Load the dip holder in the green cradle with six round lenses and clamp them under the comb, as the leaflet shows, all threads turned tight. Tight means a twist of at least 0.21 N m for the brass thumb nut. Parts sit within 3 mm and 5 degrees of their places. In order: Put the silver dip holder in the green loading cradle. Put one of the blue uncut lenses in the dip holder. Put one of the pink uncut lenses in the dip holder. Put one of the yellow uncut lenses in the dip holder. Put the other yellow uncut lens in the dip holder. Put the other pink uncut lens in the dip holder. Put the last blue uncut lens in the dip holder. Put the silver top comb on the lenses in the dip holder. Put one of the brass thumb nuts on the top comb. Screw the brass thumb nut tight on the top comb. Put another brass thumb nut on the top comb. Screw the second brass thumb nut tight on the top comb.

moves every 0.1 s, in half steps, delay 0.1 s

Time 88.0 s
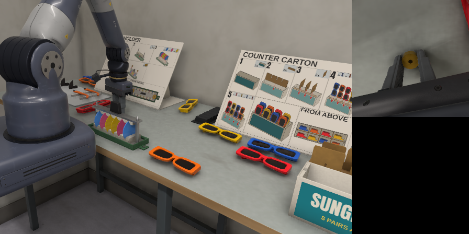C521 R449595502500600499427500568025e436461466

R500496498
R500482498
R500462498
R500434498
R501410496
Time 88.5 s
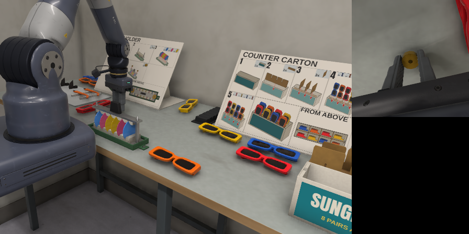C521 R449587502500600500427500568025e434457460

R504398486500504500500
R510400473500508500500
R521412450500514500500
R529430429500520500500
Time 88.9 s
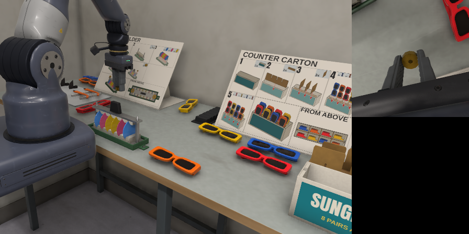C521 R451566496500600500431500573025e429447442

R536458412498524500500
R539480404498526500500
R539492400498526500500
R539498400498528500500
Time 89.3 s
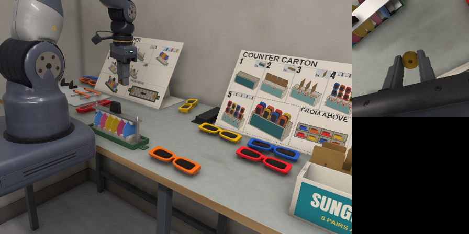C521 R459560476500600500446500584025e426442426

R541500400498528500500
R541500400498528500500
R541500400498528498500
R541502398498528498500
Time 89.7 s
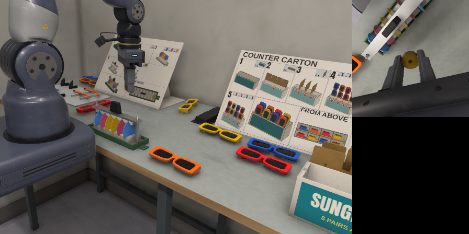C521 R467560455500600500465500594025e422441417

R541504402498526500500
R538508410498524500500
R526520439498516500500
R512530469498508498500
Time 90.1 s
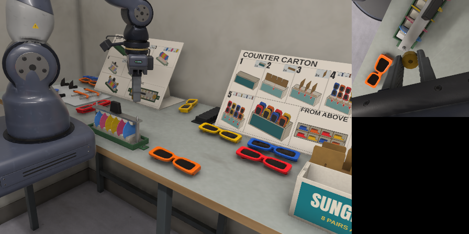C521 R473562437499600500482500598025e422441414

R505522491
hold
hold
R500500500
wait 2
